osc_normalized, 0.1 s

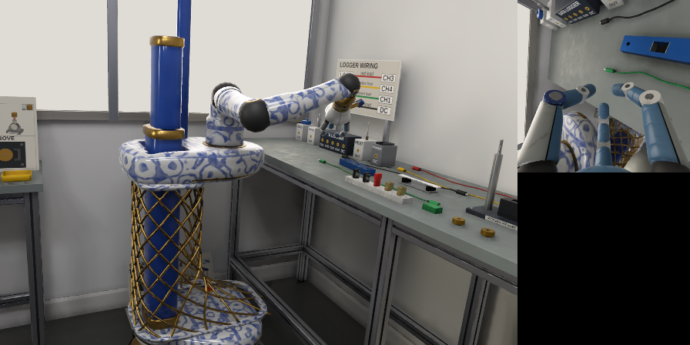R 404 -177 993, 32 66 -67, -29 -61 -74, 28, tips 0 -22 147, 19 11 147, -19 11 146. Base. Camera -533 -1438 1190, 45 86 -23, 89 -44 7

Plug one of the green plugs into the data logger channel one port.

[0.010, 0.023, -0.045, 0.000, 0.000, 0.000, 0.60, 0.000, 0.000, 0.000, 0.000, 0.000, 0.000, 0.000, 0.000, 0.000, 0.000, 0.000, 0.000]
